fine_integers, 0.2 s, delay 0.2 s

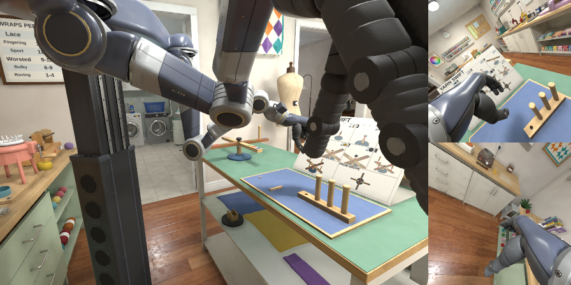R 468 -395 332, 2 1 -100, 41 -91 0, 96, tips 15 -12 123, 21 106 124, 4 106 125, -13 107 122, -28 104 102. L 537 215 195, 33 1 -95, -89 -34 -31, 40, tips 15 -19 125, 24 -74 125, 7 -75 125, -10 -40 66, -22 -39 60. Base. Camera 409 -523 375, -27 94 -22, 96 27 -4
46762,-39501,33229,-30651,-6545,-291,9600,1494,-1202,12307,2112,10563,12424,394,10632,12533,-1255,10667,12163,-2814,10435,10223,53744,21530,19453,-23891,16723,-3898,3982,1464,-1949,12468,2413,-7396,12513,656,-7467,12525,-971,-4031,6614,-2157,-3933,5955,0,0,0

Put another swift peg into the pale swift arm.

46776,-39512,33216,-30654,-6546,-279,9600,1492,-1201,12307,2112,10562,12425,393,10631,12533,-1256,10666,12164,-2815,10434,10224,55673,16164,14608,-23177,17986,-4152,3933,1468,-1949,12471,2405,-7376,12508,659,-7470,12522,-978,-4104,6548,-2111,-3929,5921,-2,11,4
